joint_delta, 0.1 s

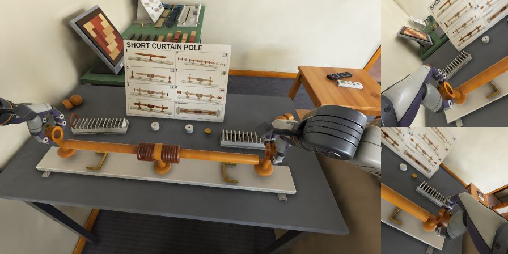R joints 60 56 -60 136 46 -93 69, 459 -188 140, 1 0 -100, 100 -1 1, 43, tips 15 17 124, 24 74 125, 7 74 125, -10 42 56, -22 41 51. L joints 72 97 -76 117 74 -52 27, 462 455 140, 0 1 -100, -100 0 0, 43, tips 16 -16 124, 23 -74 125, 6 -74 125, -10 -43 56, -22 -42 51. Torso joints 627. Base. Camera 129 8 559, 69 7 -72, 10 -100 0

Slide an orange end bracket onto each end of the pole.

R471501481511464511512485t501512498i499494499m500494499r499501499l500500499 L476514476515477546515485t500488499i500505499m500507498r500500500l501501501 B500500500
